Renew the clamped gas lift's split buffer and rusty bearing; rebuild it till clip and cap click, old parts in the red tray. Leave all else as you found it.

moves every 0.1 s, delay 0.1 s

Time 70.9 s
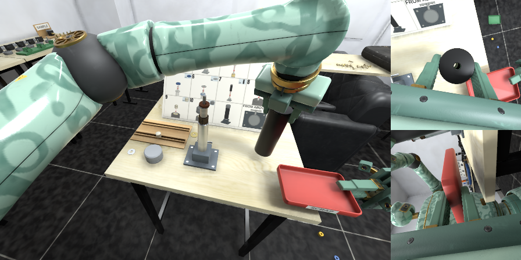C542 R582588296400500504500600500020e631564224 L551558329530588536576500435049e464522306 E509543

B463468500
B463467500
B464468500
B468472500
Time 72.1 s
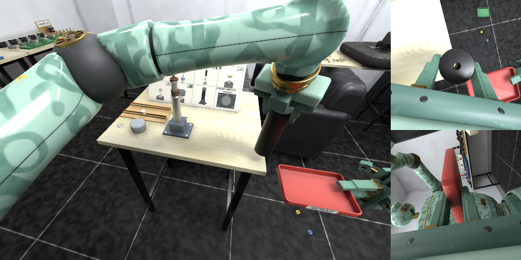C542 R582588296400500504500600499020e630564226 L551558329530588536576500435049e463522307 E509543

B500478505
B499473506
B499469506
B499465507
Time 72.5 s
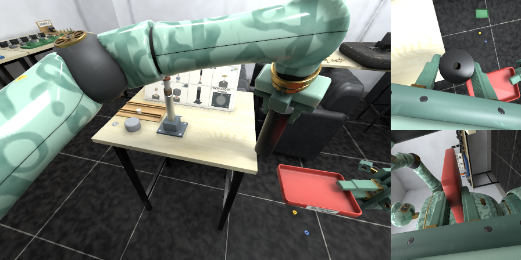C542 R582588296400500504500600499020e631564226 L551558329530588536576500435049e464522307 E509543

B499460508
B499456509
B498452509
B498449510
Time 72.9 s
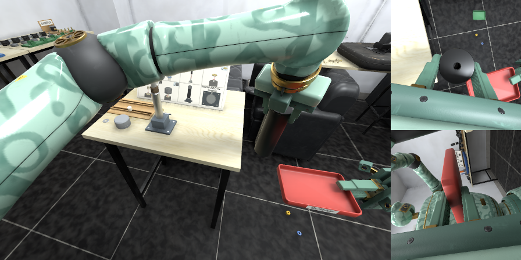C542 R582588296400500504500600500020e632564226 L551558329530588536576500435049e465522307 E509543

B499447511
B499444511
B498442512
B498440512
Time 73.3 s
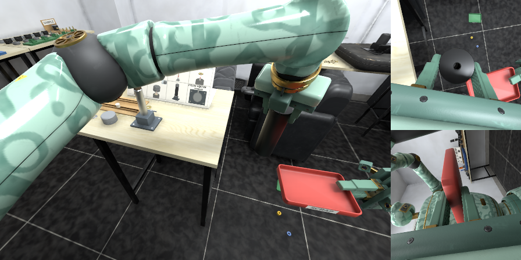C542 R582588296400500504500600499020e633564226 L551558329530588536576500435049e465522307 E509543

B498438512
B498437512
L500498499 B498437513
B499437513
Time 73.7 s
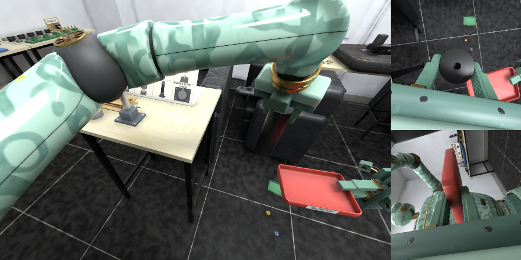C542 R581588296400500504500600499020e632564226 L551558329530588536576500435049e465522307 E509543

B499437512
B498438512
B498439512
B499441512
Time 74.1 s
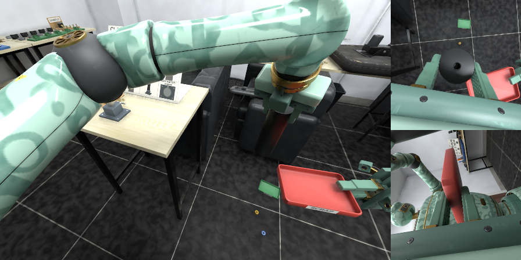C542 R581588296400500504500600499020e632564226 L551558329530588536576500436049e465522307 E509543

B499443511
B498445511
B498447511
B499450510
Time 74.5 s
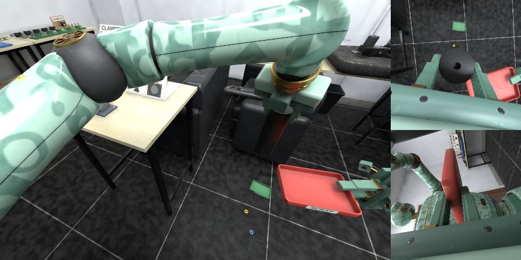C542 R581588296400500504500600499020e632564226 L551558329530588536576500436049e464522307 E509543

B499454509
B499457508
B499461508
B499466507
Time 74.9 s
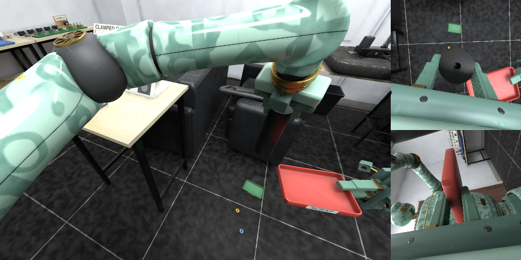C542 R582588296400500504500600500020e631564226 L551558329530588536576500436049e464522307 E509543

B499470506
B499474505
B499479504
B499485503
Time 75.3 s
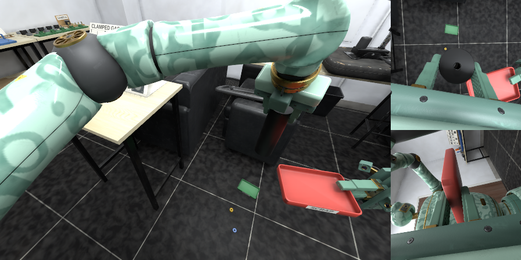C542 R581588296400500504500600500020e630564226 L551558329530588536576500436049e463522308 E509543

B499490502
B500494501
B500496502
B501493505
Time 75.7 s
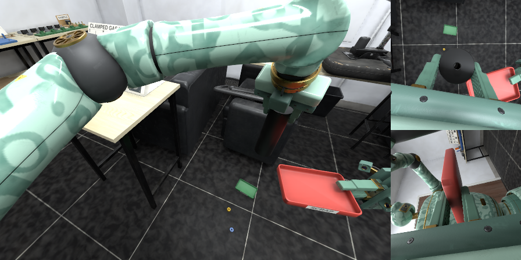C542 R581588296400500504500600500020e630564226 L551558329530588536576500435049e462522308 E509543

B502486510
B503479515
B504472520
B506465525
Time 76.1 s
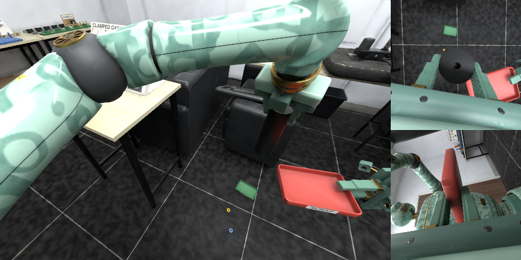C542 R581588296400500504500600499020e631564227 L551558329530588536576500435049e463522307 E509543

B507458530
B508452534
B508448538
B509443541
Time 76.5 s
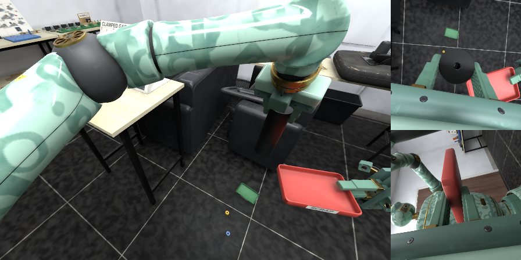C542 R582588296400500504500600500020e632564228 L551558329530588536576500435049e464522307 E509543

B510440543
B511437545
B512435547
B512433548
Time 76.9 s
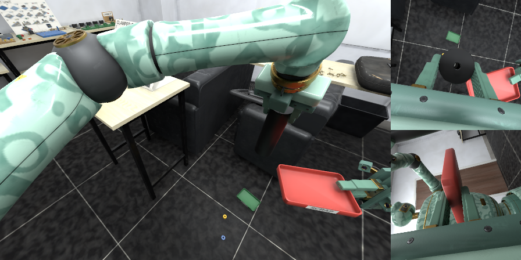C542 R582588296400500504500600500020e632564228 L551558329530588536576500435049e464522307 E509543

B512433548
B511434547
B511435546
B511437545
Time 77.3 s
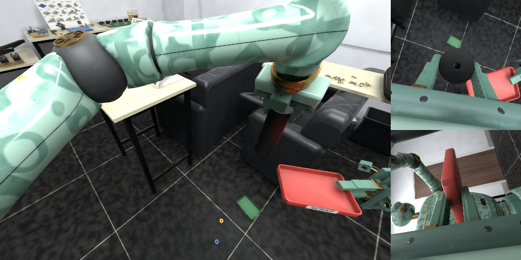C542 R581588296400500504500600499020e632564228 L551558329530588536576500435049e464522307 E509543

B510440543
B509444540
B508449537
B508454533
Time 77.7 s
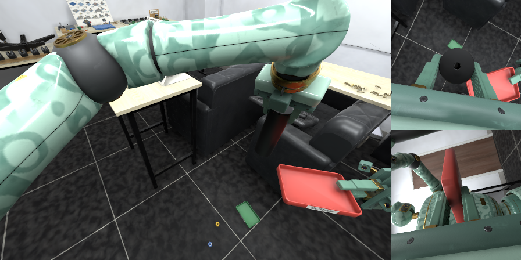C542 R581588296400500504500600500020e631564228 L551558329530588536576500435049e463522307 E509543

B507459529
B505466524
R499499499 B504473519
B503480514
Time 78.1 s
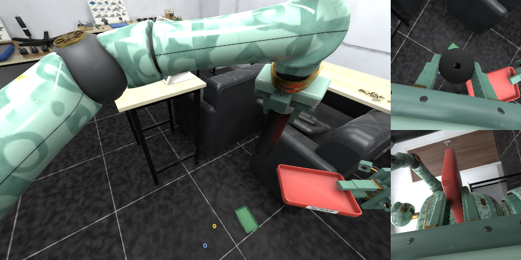C542 R581588296400500504500600499020e630564227 L551558329530588536576500436049e463522308 E509543

B502487509
hold
hold
hold
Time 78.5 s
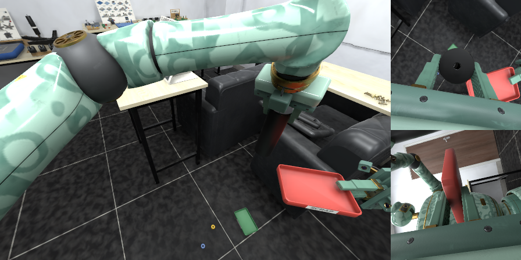C542 R581588296400500504500600499020e629564226 L551558329530588536576500436049e462522308 E509543

hold
hold
R500501499 L499500499
R499506500e500510500 L499506500e500506503
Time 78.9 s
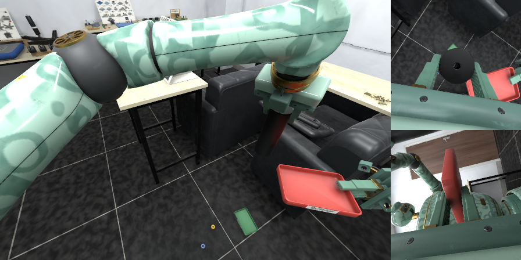C542 R581588296400500504500600500020e629564226 L551558329530588536576500436049e462522308 E509543

R499514500e501519500 L500513500e500513506
R500521500499500501500e502525500 L500521501499500500500e500519509
R501525500e502526500 L500524501e500522510
R499528500e501527501 L500526500e500523511
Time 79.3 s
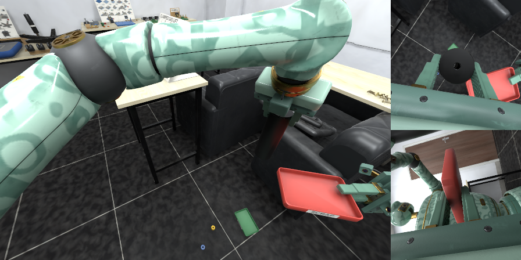C542 R581589293400500504500600499020e629567222 L550559326530589535576499436049e462523308 E509543

R499525500500500500500e502524501 L500523499e500521510
R500521499e503521500 L500520499e500518510
R500519499e504519500 L499519498e500517510
R500522499e503520501 L499520499e500518510
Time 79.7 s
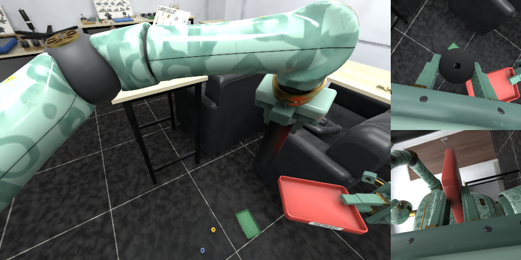C542 R580590288400500504500600498020e629566217 L549560321530589535576499436049e461522307 E509543

R500520499e503519501 L499519499e500517509
R500518499e503517500 L500517499e500515509
R499518499e504517501 L500517498e500515509
R499520499e504518501 L499519499e500516509
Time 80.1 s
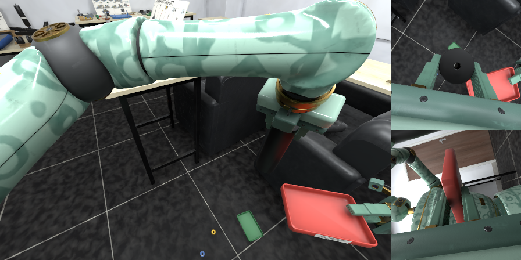C542 R579589282400500504500600498020e630564212 L548559315530589535576499436049e460519305 E509543

R500520499e503518501 L499519499e500515509
R500518498e503516501 L499516498e500511507
R500512498501500500500e504512500 L500510497e500507505
R499505499e503507499 L500503497501500500500e500501503
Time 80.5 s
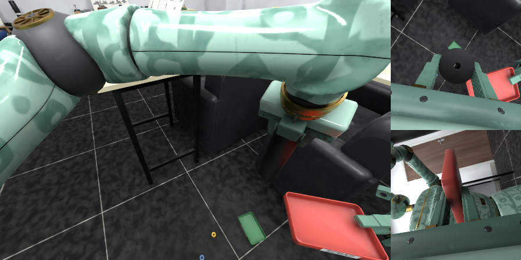C542 R578587276400500504500600499020e630561207 L547558309530589535577499436049e459515302 E509543

R499500499 Le500498500
L499497498
hold
hold
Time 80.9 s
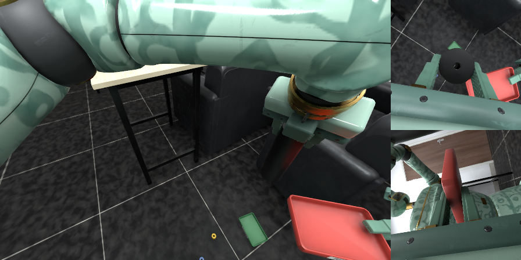C542 R578585275400500504500600499020e630558205 L547555307530588536577500436049e459511301 E509543

hold
E493509
E478527
E463546
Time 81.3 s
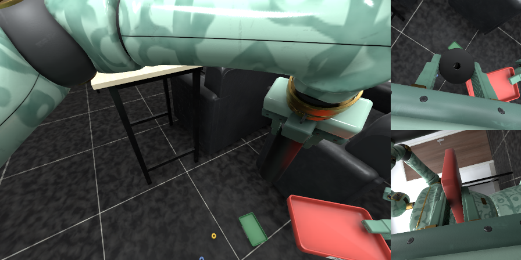C543 R577585276400500503500600499020e631558206 L546555308530589536577500437049e458511301 E509543

E460549
E472535
hold
hold
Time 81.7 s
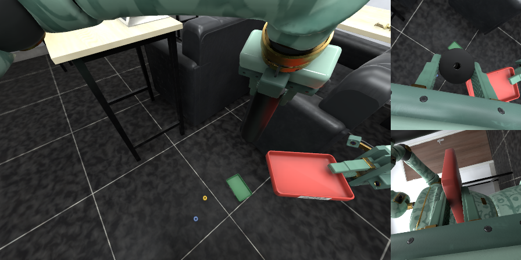C553 R570582289401500489500600499020e633555228 L534552317524589540586500448049e449508296 E501554

hold
hold
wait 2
L491505495501502499500
L481513491501503499500
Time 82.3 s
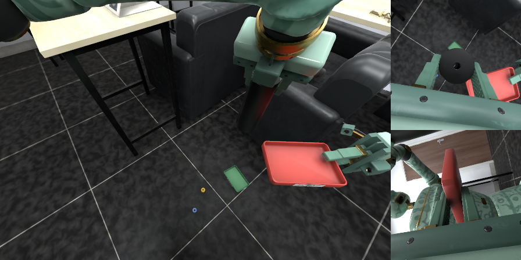C554 R569582290401500488500600499020e633555229 L533552317524588540586500449049e446508297 E500554

L471522487500505500500
L466528484499506501500
L463530483500506500500
L461531483500506500500
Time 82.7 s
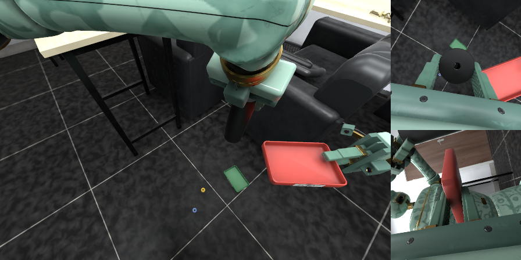C554 R569582290401500488500600499020e633555229 L521562312527588539582500443049e432515299 E500554

L461531483499506500500
L462531483499506501500
L462530483500506501500
L462531482500507501500
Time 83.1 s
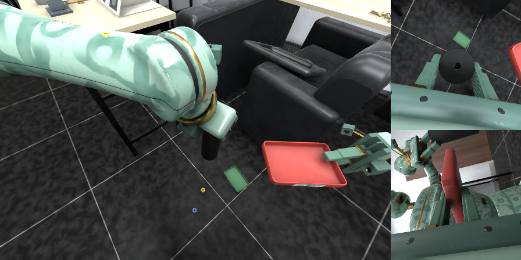C554 R569582290401500488500600499020e633555229 L505576306531588536577500436049e415525298 E500554

L463532483500507500500
L465533483499506500500
L467535484499506501500
L468537484499506501500
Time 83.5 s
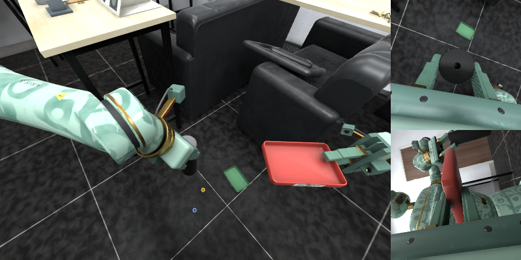C554 R569582290401500488500600499020e633555229 L490590299534588533570499429049e398538291 E500554

L471538484500506501500
L473539485500506501500
L476540486
L477541487
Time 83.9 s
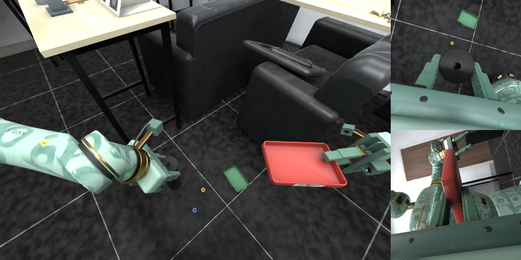C554 R569582290401500488500600499020e633555230 L479607294537588530563500423049e386551280 E500554

L480542487
L482543487
L485544488
L487544490e495518485
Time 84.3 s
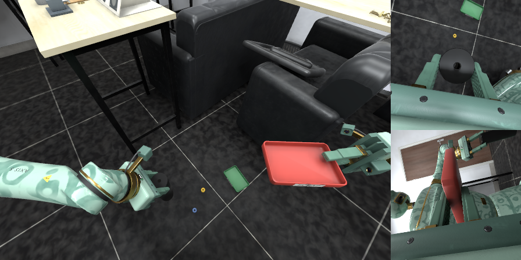C554 R569582290401500488500600499020e633555230 L471626289537588530563500423049e380561269 E500554

L490544490e499517489
L491544491e502518490
L492544491499500500500e504519490
L492545491e505519491
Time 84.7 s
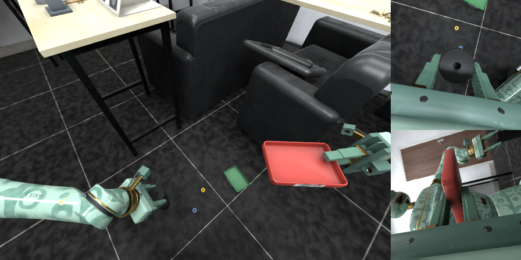C554 R569581289401500488500600499020e633554229 L467645285537588530563500423049e380569264 E500554

L493545491e507520491
L493544491e509520491
L493544492e510520492
L493545492e512521492
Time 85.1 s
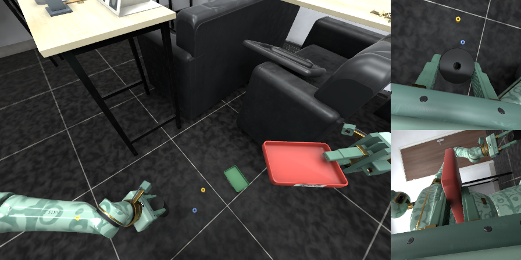C554 R569581289401500488500600499020e633555229 L464664282537588530563500422049e383577260 E500554

L493545492e513522491
L493543492e514521490
L494536493
L496526495
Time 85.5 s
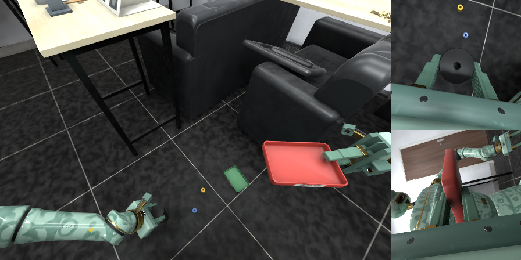C554 R569581290401500488500600499020e633555229 L460684279537588529563500422049e388586256 E500554

L498513498
hold
hold
hold
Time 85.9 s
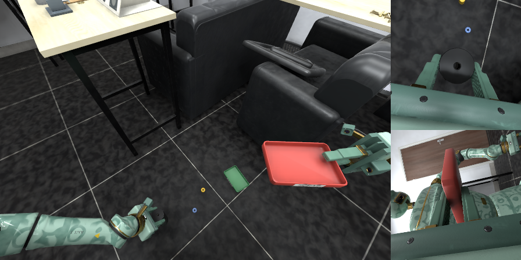C554 R569582290401500488500600499020e633555229 L460689278537588529563500423049e390588255 E500554

hold
hold
L500499501
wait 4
R499501501 L500498500
R497503502500502499500
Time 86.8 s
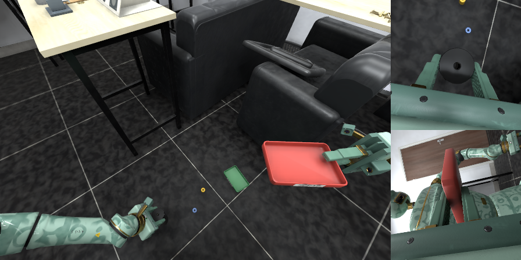C554 R569582290401500488500600499020e633555230 L460689278537588529563500423049e390588255 E500554

R495506505500504498500
R494508507500505497500
R492511509500506497500
R490514511500508496500e500499501
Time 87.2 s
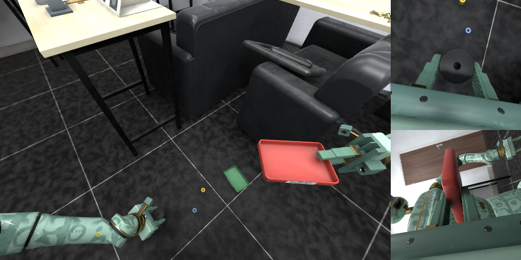C554 R567585292400503493503600499020e633556229 L460689278537588529563500423049e390588255 E500554

R488517513499510494500e500499503
R488520515499511493500e500499502
R487522516499512493500e499503502
R487524517498513492500e499502502
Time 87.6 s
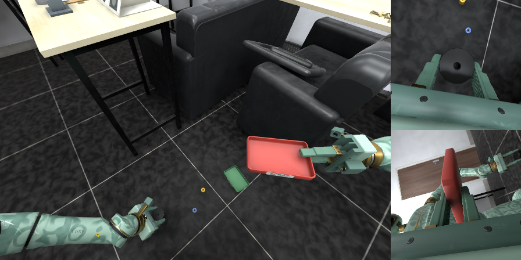C554 R562593298401511507511599497020e632557230 L460689278537588529563500423049e390588255 E500554

R486527518497514491500e499502503
R486530519496515490500e499502505
R486533518495516489500e498504506
R486535517494516488500e497505508
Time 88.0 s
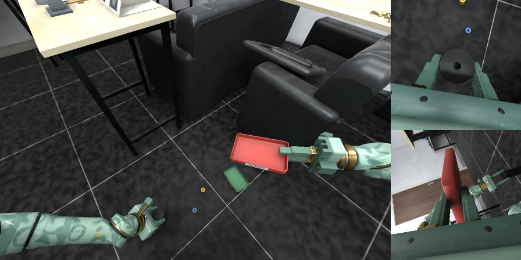C554 R556604306406524525522597488020e632558232 L460689278537588529563499423049e390588255 E500554

R486535515494516489500e497503512
R488532512494514490500e497500516
R491528508494512491500e497498517
R492524505495510493500e497496517
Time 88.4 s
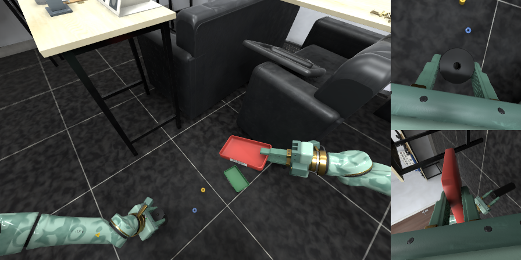C554 R551618312418540541532591474020e630559238 L460689278537588529563499423049e390588255 E500554

R493522503495508494500e496496519
R494522503495508493500e495496521
R493524502494509493500e493498522
R493525500494508493500
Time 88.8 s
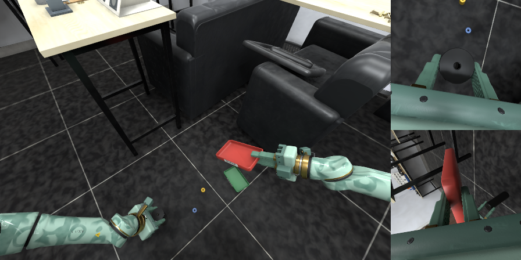C554 R548628314428551547536585463020e628558247 L460689278537588529563499423049e390588255 E500554

R493526498493508493500
R491530496491509493500e489517510
R488540492488511491500e484530505
R485551484485511489500e479540501
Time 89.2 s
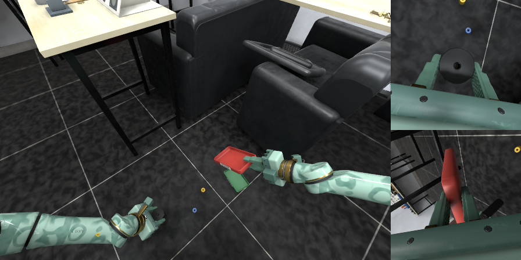C554 R544641314440563549539576448020e623565252 L460689278537588529563500423049e390588255 E500554

R482555476484511488500e474545498
R481555468483510489500e472546492
R481551462484508490500e472544486
R482546457485504491500e473539483
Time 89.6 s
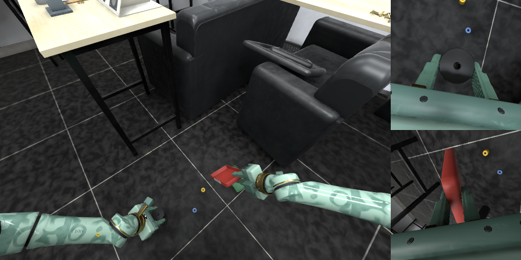C554 R537664303458582539540555426020e612584249 L460689278537588529563499423049e390588255 E500554

R482543450485501491500e473534481
R482542440484497491500e474530480
R483539429484493491500e476526480
R486530426486490491500
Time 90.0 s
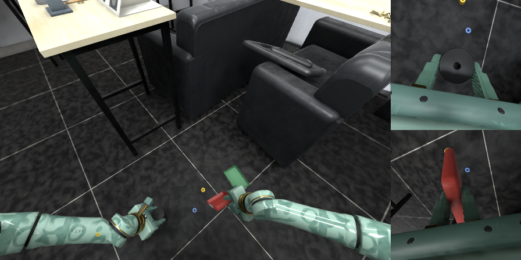C554 R529683281469593518546531417020e601597241 L460689278537588529563500423049e390588255 E500554

R491519435489488492500
R495510451492489494500
R498505469495492496500
R499501485
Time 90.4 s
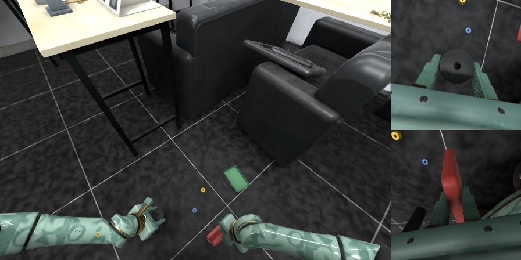C554 R526690257478598500561514422020e597600237 L460689278537588529563500423049e390588255 E500554

R500500495499499500500
hold
hold
hold
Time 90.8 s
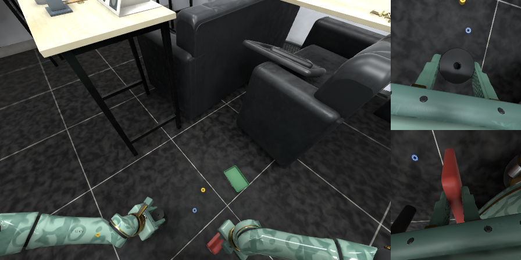C554 R525691254479598498562512423020e597600237 L460689278537588529563500423049e390588255 E500554

hold
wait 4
B503499500
R500499500 B506499500
B509499500
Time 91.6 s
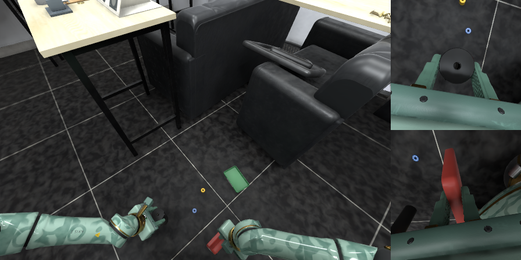C554 R525691255479598498562512423020e597600237 L460689278537588529563500423049e390588255 E500554

B511499500
B514499500
B517498500
B519498500
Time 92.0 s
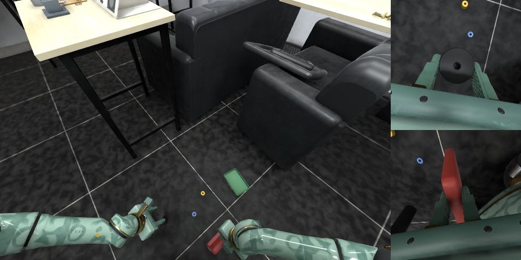C554 R526691255479598498562512423020e597600237 L460689278537588529563500423049e390588255 E500554

B520498500
B522498500
B523498500
B524497500
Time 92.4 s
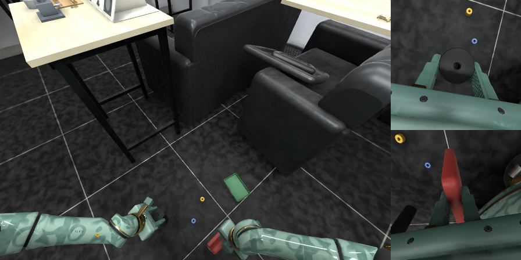C554 R525691255479598498562512423020e597600237 L460689278537588529563500423049e390588255 E500554

R500499500 B523497500
B523498500
B522498500
B521498500
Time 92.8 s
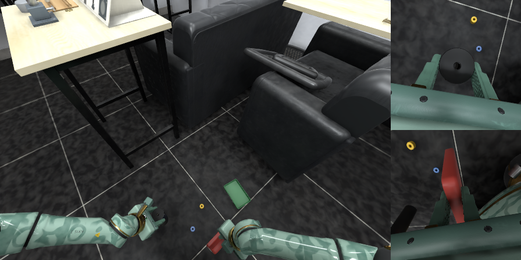C554 R526691255479598498562512423020e597600237 L460689278537588529563499423049e390588255 E500554

B519498500
B517498500
B515498500
B512499500
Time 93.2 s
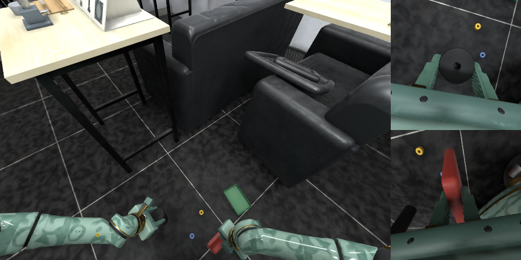C554 R525691255479598498562512423020e597600237 L460689278537588529563500423049e390588255 E500554

B509499500
B506500500
B503500500
hold
